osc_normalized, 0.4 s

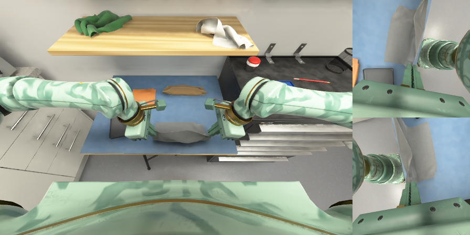R 312 -133 981, 3 28 -96, 100 0 3, 2. L 312 86 981, 4 -26 -96, -100 1 -4, 2. Base. Head 0 58. Camera 127 0 1381, 53 0 -85, 0 -100 0

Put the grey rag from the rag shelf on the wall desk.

[-0.065, -0.003, -0.156, 0.000, 0.121, -0.003, 1.00, -0.060, -0.002, -0.153, 0.001, 0.124, 0.001, 1.00, 0.000, 0.000, 0.000, 0.000, 0.000]
